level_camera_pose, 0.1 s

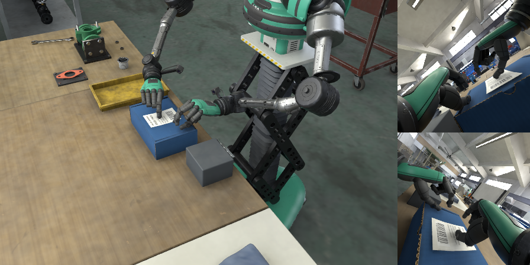R -135 791 1081, 7 77 -64, 7 -64 -76, 21, tips 17 23 123, 15 75 125, 6 44 74, -10 40 66, -21 39 60. L -59 794 1034, -72 57 -39, 51 82 27, 19, tips 15 -30 124, 24 -63 125, 7 -64 125, -10 -40 66, -21 -39 60. Base. Camera 893, 0 63 78, 100 0 0
R466698520507577436507436424021t500500500i500500500m500500500r500500500l500500500 L485699509428557461551582527019t500500500i500500500m500500500r500500500l500500500 B500500500

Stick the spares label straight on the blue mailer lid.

R465699517507577436507436424042t497479502 L485701508428557461551582526019i501500500l499500500
